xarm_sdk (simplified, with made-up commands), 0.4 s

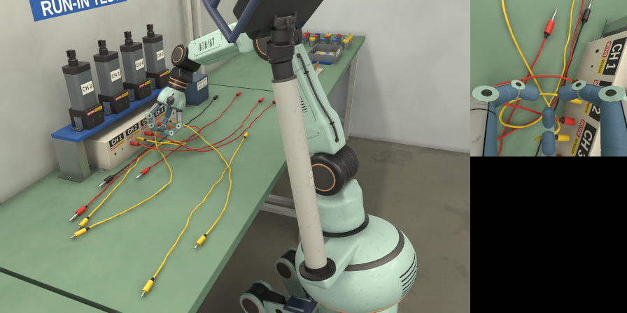R 523 142 81, 9 48 -87, 97 15 19, 27, tips 0 -22 133, 19 11 133, -19 11 132. Base. Camera -434 888 631, 57 -67 -48, -77 -64 -3
arm.set_servo_cartesian([523.2, 141.9, 81.0, 167.8, -27.0, 104.7])
arm.set_gripper_position(164)
arm.move_thumb(0.0, -21.9, 132.7)
arm.move_index(18.8, 10.9, 132.9)
arm.move_middle(-18.7, 10.5, 132.4)
base.move(0.0, 0.0, 0.0)

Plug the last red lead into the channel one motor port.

arm.set_servo_cartesian([493.1, 201.0, 72.4, 166.4, -22.0, 131.8])
arm.move_thumb(0.0, -21.1, 132.5)
arm.move_index(18.7, 10.8, 133.0)
arm.move_middle(-18.9, 11.1, 132.3)
base.move(0.1, 0.0, 0.0)
